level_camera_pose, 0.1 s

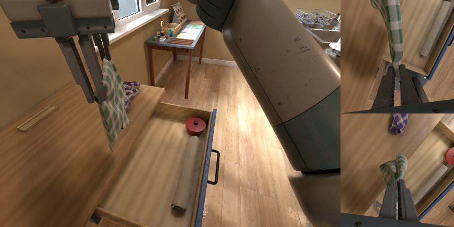R -196 187 477, 0 100 0, 98 0 22, 4. L -152 186 269, 0 100 0, 97 0 22, 11. Base. Head -14 41. Camera 1384, 0 66 75, 100 0 0
R451547369500600500598500522004 L462547317500600500597500522011 B500500500 E500500

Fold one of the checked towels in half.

R450547368500600500597500526006 L462547317500600500597500526002
